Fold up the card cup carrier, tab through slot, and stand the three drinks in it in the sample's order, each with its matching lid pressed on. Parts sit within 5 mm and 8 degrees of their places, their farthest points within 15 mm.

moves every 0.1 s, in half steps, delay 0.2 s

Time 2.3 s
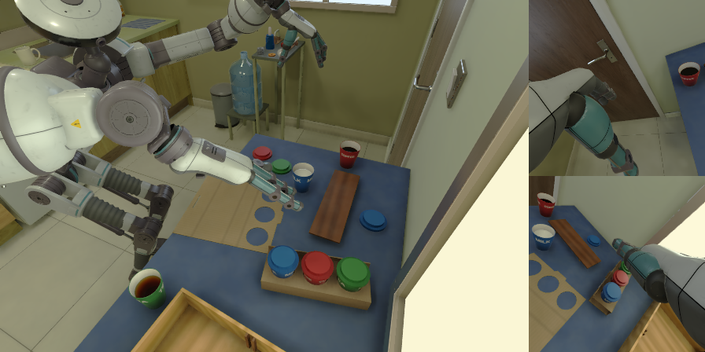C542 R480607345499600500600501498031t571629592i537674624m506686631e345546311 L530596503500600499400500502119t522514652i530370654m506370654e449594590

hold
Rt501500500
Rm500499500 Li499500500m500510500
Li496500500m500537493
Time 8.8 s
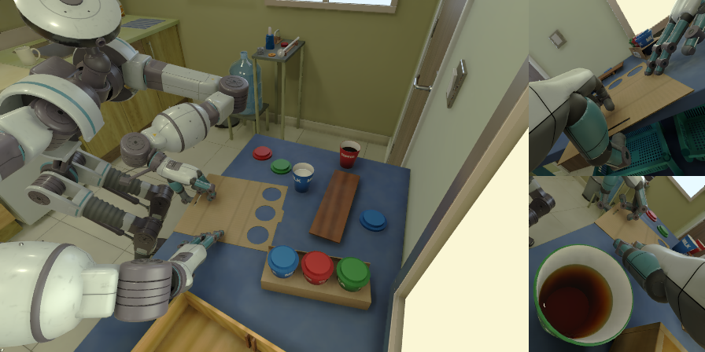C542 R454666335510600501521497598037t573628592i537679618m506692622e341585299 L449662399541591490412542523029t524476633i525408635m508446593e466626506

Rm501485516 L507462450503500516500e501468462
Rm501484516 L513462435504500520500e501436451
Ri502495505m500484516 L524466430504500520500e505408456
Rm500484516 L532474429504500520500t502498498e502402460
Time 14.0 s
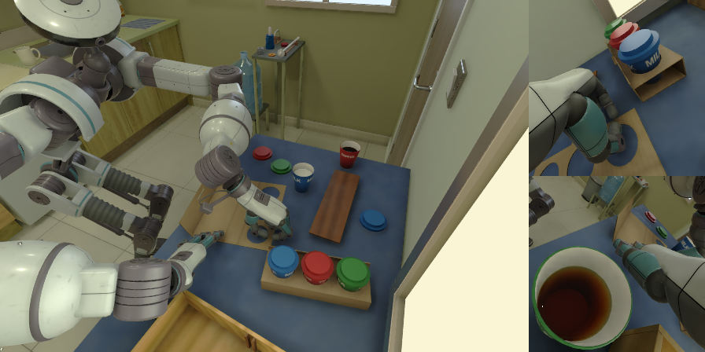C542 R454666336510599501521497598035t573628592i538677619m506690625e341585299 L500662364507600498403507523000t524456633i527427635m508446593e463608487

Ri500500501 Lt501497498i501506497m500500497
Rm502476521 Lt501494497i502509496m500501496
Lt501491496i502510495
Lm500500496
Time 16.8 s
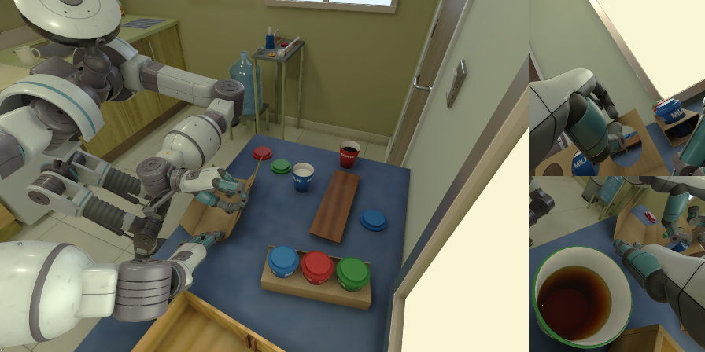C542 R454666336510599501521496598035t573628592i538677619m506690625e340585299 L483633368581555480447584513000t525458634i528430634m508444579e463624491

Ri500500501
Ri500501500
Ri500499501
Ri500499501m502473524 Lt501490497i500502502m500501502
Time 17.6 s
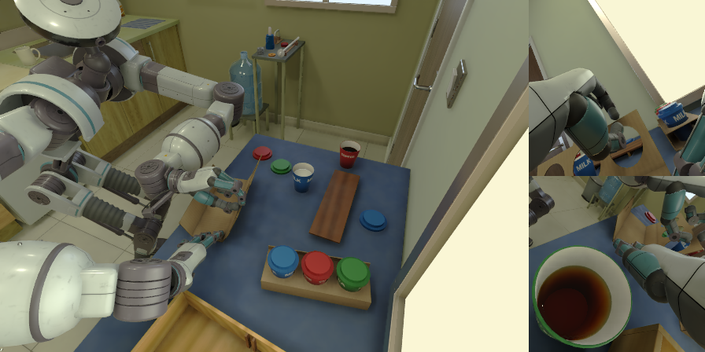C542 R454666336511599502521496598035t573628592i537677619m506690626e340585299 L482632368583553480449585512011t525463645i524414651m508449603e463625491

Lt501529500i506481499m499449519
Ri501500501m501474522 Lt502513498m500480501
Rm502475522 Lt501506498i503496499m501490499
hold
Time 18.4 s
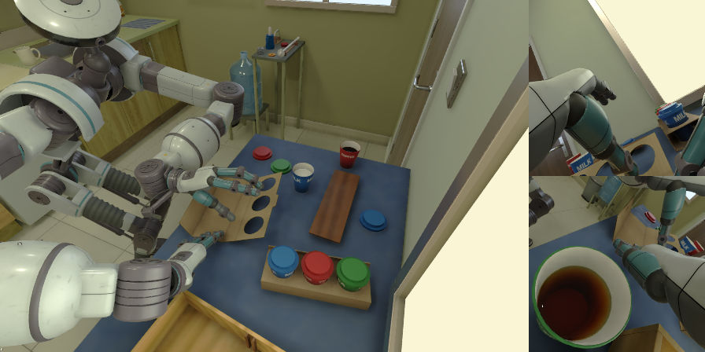C542 R454666336511599502521496598035t573628592i538677620m506690626e340585299 L482632368583553480449585512119t522514652i530370653m506370654e463625491

Ri500499500 L505504496501500502500t500493502i500504501m500501500
Ri500500501 L507504496501500510500t500489502i500508501m500505500e496520501
L511502494502500520500t500487501i500510501m500508500e494528502
L516502491503502530500t500488500i500510500m500510500e496522501
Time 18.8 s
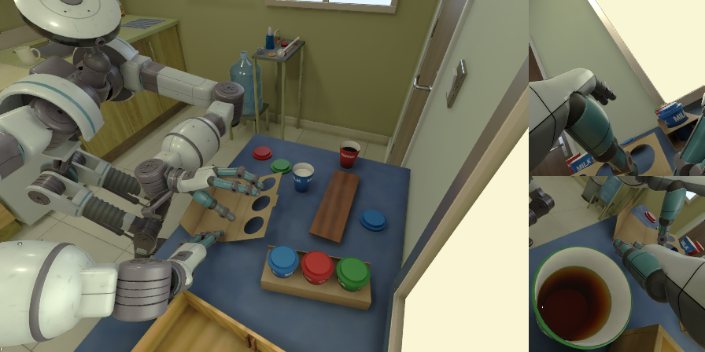C542 R454666336511599502521496598035t573628592i538678619m506690625e340585299 L482633368581555480447584513115t522508653i530375654m506371654e462626491

Ri500498502 L519500488505502536500t500489500i500510500m500510500e497508499
Ri499496503 L519502488506504538500t499489500i500510500m500511500e504484499
Ri500497502m502474522 L517504488504504539500t500489500i500511500m500511500e511452501
Ri500500499 L520504490504502541500t500489500i500511500m500511500e515430501
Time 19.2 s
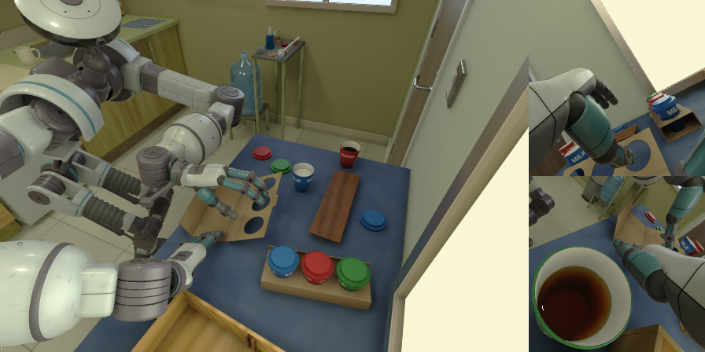C542 R454666336511599501521496598035t573628592i538677620m506690626e340585299 L485633367566573481429568516087t522494653i530388655m506384654e462628491

L519502488504502541500t500489500i500511500m500511500e513426502
Ri500499500 L519504488506504540500i500510500m500511500e510430505
Ri500501500 L519504488506504540500t500499500i500505500m500510500e508428504
L522504489504504541500t500499500i500504500m500505500e506428506
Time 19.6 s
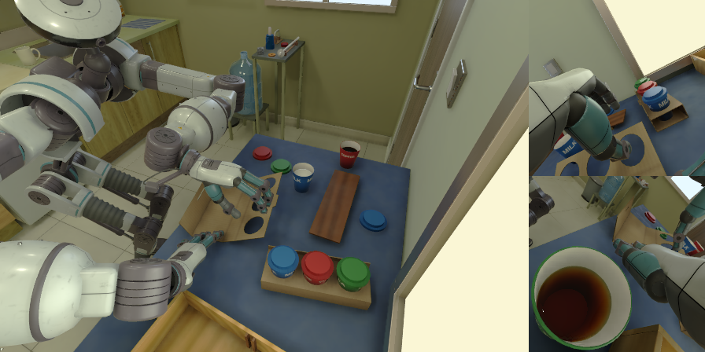C542 R454666336511599502521496598035t573628592i538677619m506690625e340585299 L487634365542589483413545519060t521481653i530402655m506398655e464614491

L521504487504502541500t500501500i500501500m500500499e503430503
Ri500499501 L522504489504502541500t500492499i500507499m500501499e501432502
L519506488504504541500t500499500i500501500m500502500e498436494
Ri500501499 L522510489504504541500t500496500i500502500m500501501e496452495
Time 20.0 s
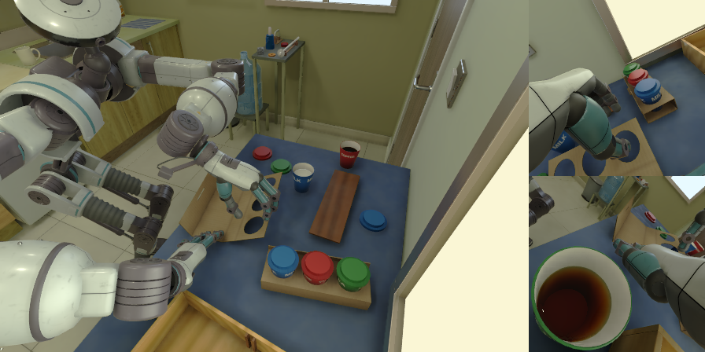C542 R454666336511599501521496598035t573628592i538678619m506690625e340585299 L490635363515598486404518522055t521479653i530406654m506403654e465599491

Ri500499500 L524516488504502539500t500502500i500497500m500501500e494466487
Ri500499501 L527536487504502532500m500501500e495496483
L528560489504502526500e496530482
L513570494504502518500e499542490
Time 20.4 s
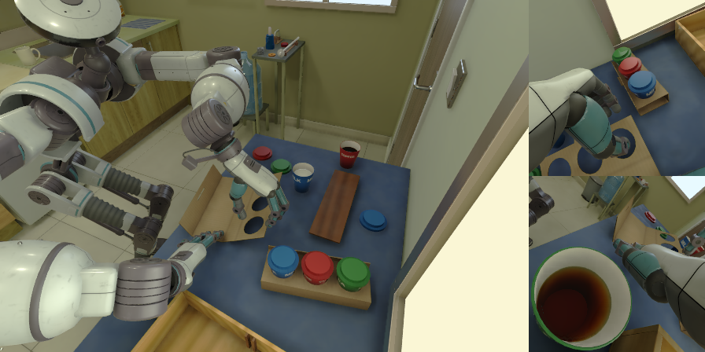C542 R454666336511599501521497598035t573628592i538677619m506690626e340585299 L493638361489599489403492524052t521478653i530406654m506405654e464592488

L491560499501502510500e502534499
Rm501473522 L468528504e504516513
L458492507498500501500e505496517
L456458508496500501500e504456520
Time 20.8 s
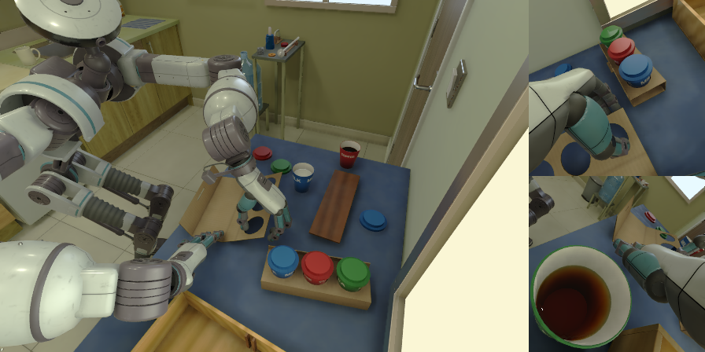C542 R454666336511599502521496598035t573628592i538678619m507690625e340585299 L491649361480597490405482525053t521479653i530405654m506405654e464599488

Rm501473523 L456446508e501436516
Rm501472523 L451442509496500501500e500440521
L443446512496500499500e500444525
Ri500499501m502472524 L428456517493498498500i500502500e498436528
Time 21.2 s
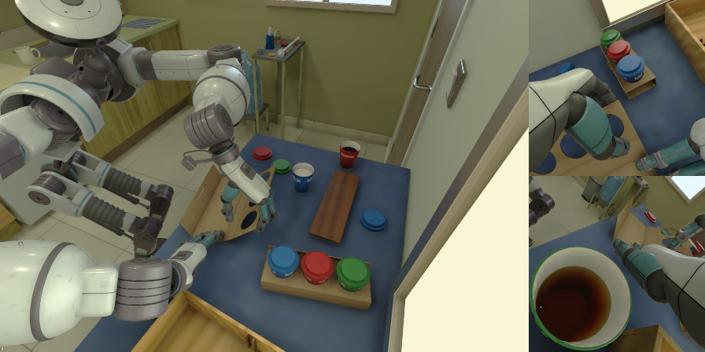C542 R454666336510599502521496598035t573628592i538678619m506689625e341585299 L481639363480597488405483525054t521479653i530404654m506405654e465588492

L410470520492498496500e498442532
R494528495 L398492524491498492500i501503500e500468527
L398514524491498490500e502486518
Rm501473523 L406542521493498490500i501503500e503502501
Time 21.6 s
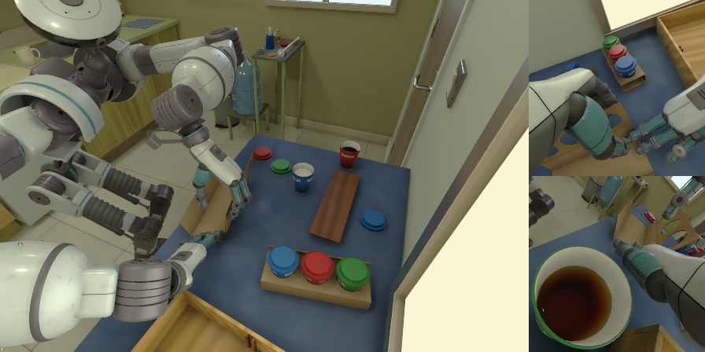C542 R454666336510599501521497598035t573628592i538677620m506689626e340585299 L463631367485597481404490524054t521479653i530404654m506405654e464577498

Re512506498 L423550514496496487500i500502501e501520489
L444556509497496484500e502532480
L461554504497496484500i499504500
L479544500496496482500e498528475
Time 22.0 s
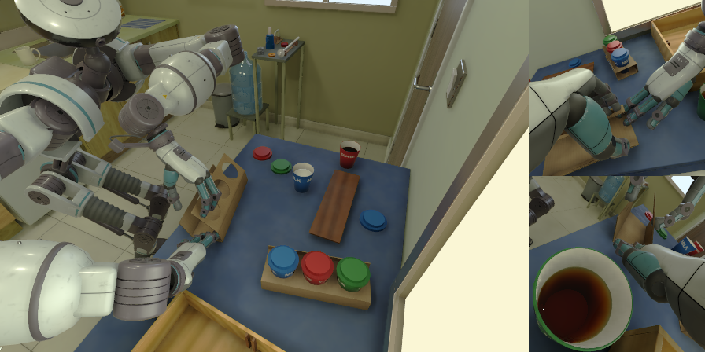C542 R454666336511599501521496598035t573628592i537677619m506690626e340585299 L446640371496597476402501522054t521479653i531403655m506405654e465580497

L489536497496496482500i499506499e501546477
L501530496497496484500e503552482
Ri501500500m502473524 L512522492498496488500e503544489
L520512491498498494500e501534496
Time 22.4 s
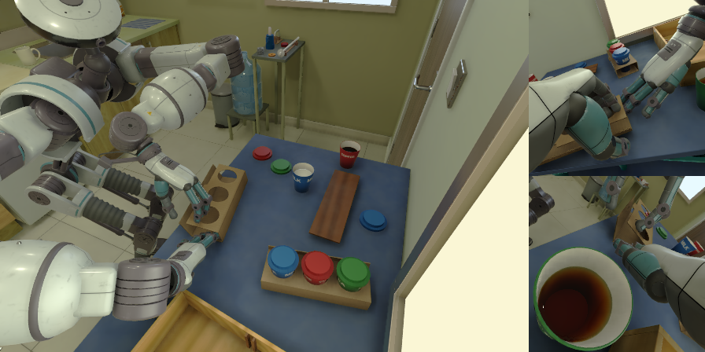C542 R454666336511599501521496598035t573628592i537677619m506690626e340585299 L443646371509596472403514519053t521479653i530406655m506405654e465588493

L522508491497498499500e503534503
Rm502473523 L519508494e504530505
Rm502474523 L513508496500500500500i500498500
Rm502474522
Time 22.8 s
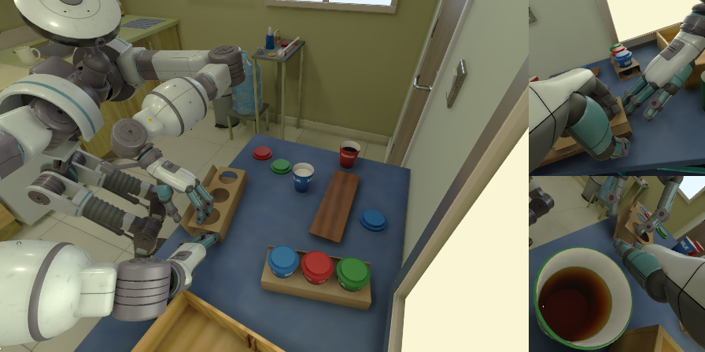C542 R454666336511599501521496598035t573628592i538677619m506690626e340585299 L446647370512595470403518517051t521479653i529409654m506405654e465594493

Li501497500
Li501497500
Rm502474522 Li501496500
hold
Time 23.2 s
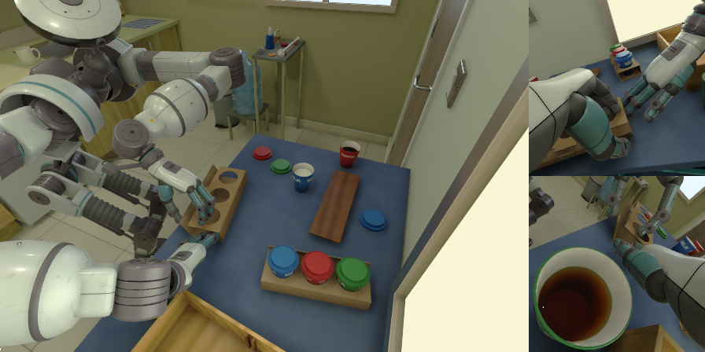C542 R454666336511599502521496598035t573628592i538677619m506690626e340585299 L446647371513595470403518517052t521479653i530407654m506405654e466595493

Lt500498500i500501500m500502500
L507504496t500495500i499504500m500505500
Ri499500500 L509504495501500502500
L511504494499500504500t500496500i500504500m500504500
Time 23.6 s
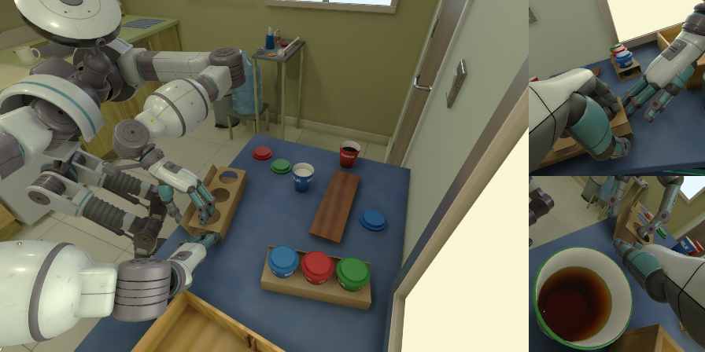C542 R454666336511599502521496598035t573628592i538677619m506690626e340585299 L447647370513595471403518517050t521477653i530407654m506407654e466595493

L511504496t500502500i500504500m500504500
L511504496m500504500
L511504496499502503500i500503500m500504500
L511504496499502504500i500503500m500504500
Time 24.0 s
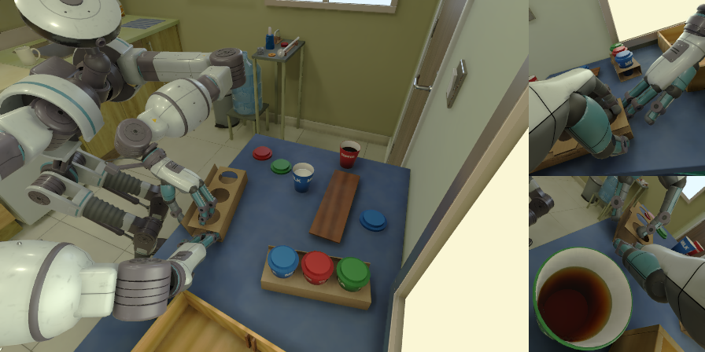C542 R454666336511599502521496598035t573628592i537677619m506690626e340585299 L448647370511595470403517517044t521477653i530412654m506413654e466596494

L513502496m500504500
L513502496499500504500i500503501m500504500
L511504496m500504500
L511504496499502503500i500503501m500504500
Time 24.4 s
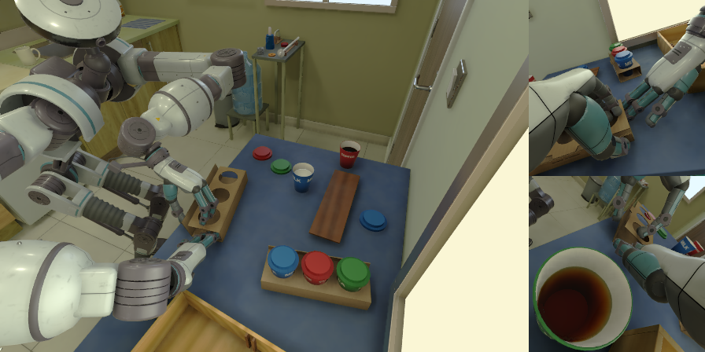C542 R454666336511599502521496598035t573628592i537678619m506690626e340585299 L450647370509595469403515518041t521478653i530416654m506418654e466596496

L511504496499502503500i500504500m500504500
L513504496499500504500i500505500m500504500
L511504496499500504500i500505500m500504500
Li500505500m500504500
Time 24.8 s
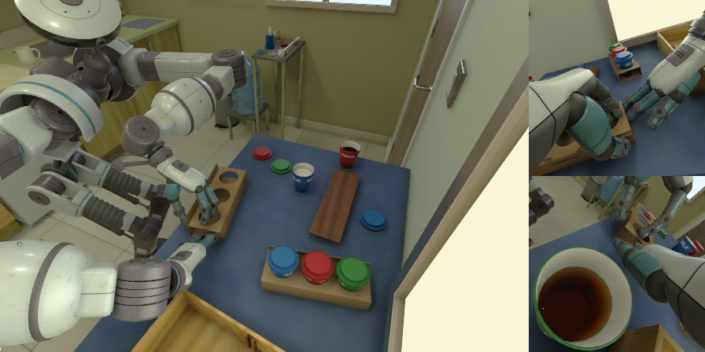C542 R454666336511599501521496598035t573628592i537678619m506690626e340585299 L451647370508594468403514518039t521480653i530420655m506423654e467597497

L505506496i500506500m500505500
Li500507499m500505500
Rm503474522 Li500508499m500505500
L505508496i500509499m500505500
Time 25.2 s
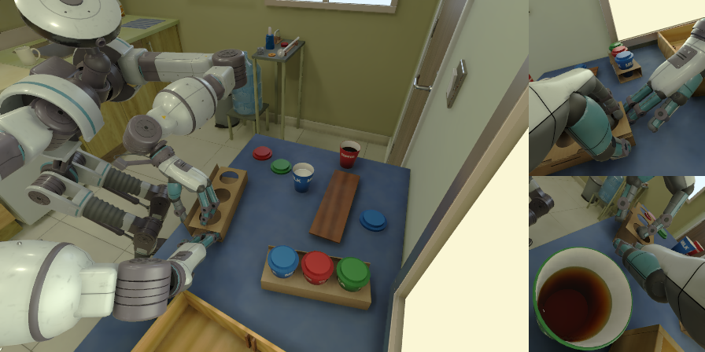C542 R454666336511599501521496598035t573628592i537678619m506690626e340585299 L452646370507594467403514518036t521482653i530423656m506428654e467598498

Rm503474521 L509508495501502504500m500505500
L515508493502502506500i500510499m500504500e502500508
L519508494502502508500t500493500m499500500e499498504
Ri501500500 L521510493502502508500t500488500i500506498m500500499
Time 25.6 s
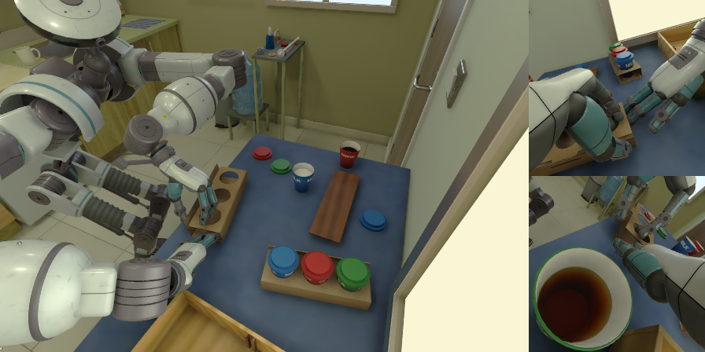C542 R454666336511599501521496598035t573628592i537678619m506690625e340585299 L452646369506594467403513518034t521485653i530427656m506434654e467597498

Rm503473522 L517514495503504510500t500483499i500507497m500501499
L513518496504504511500t501480498i500507496
Ri500499501m503473523 L511522494504504513500
L509524495505504515500
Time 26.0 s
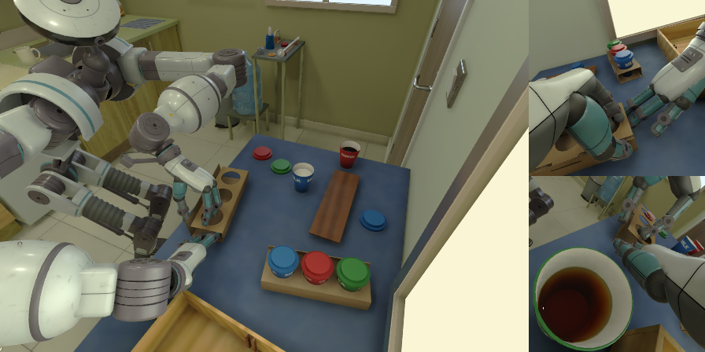C542 R454666336510599501521496598035t573628592i538678619m506690625e341585299 L455646369501595468402508520033t522485654i530429655m506435653e467598500

L503524497
L495518497t499486498i500508498m500502499
Rm502472524 L489516499502502499500
Ri500499502 L485516499501500497500
